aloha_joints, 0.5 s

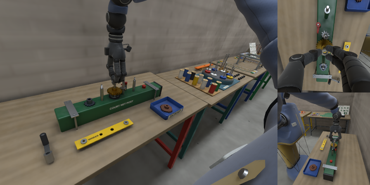R joints 130 30 -122 116 -66 26 -9, 681 -125 183, 0 0 -100, -100 -2 0, 9, tips 0 -16 176, 15 15 178, -15 16 177. Torso joints 562. Camera 152 163 472, 65 -56 -51, -60 -79 11
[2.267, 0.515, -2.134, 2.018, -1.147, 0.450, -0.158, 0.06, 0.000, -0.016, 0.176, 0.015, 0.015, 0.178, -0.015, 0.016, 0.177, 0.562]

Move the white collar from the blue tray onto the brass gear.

[2.252, 0.504, -2.152, 2.014, -1.132, 0.441, -0.156, 0.00, 0.000, -0.012, 0.175, 0.015, 0.010, 0.176, -0.015, 0.013, 0.176, 0.563]
